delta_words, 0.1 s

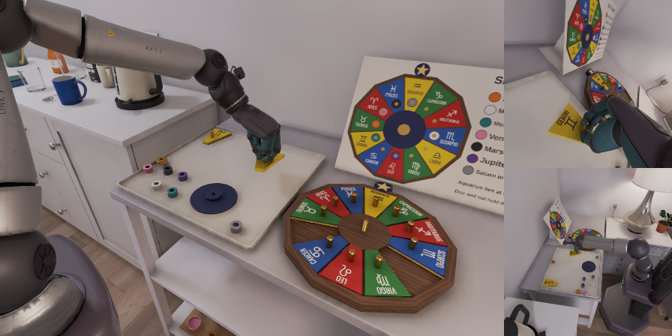R 19 371 621, 0 100 2, 95 1 -30, 4, tips 15 37 124, 24 58 125, 7 53 125, -10 42 60, -21 40 55. Base. Camera 462, -1 55 84, 100 3 0

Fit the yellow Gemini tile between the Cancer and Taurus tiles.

R right 21 up 12 near 37 tipaway 1 ccw 20 tipright 1 close 4t501505499i500496499m500499499r500500500l500500500 B500500500
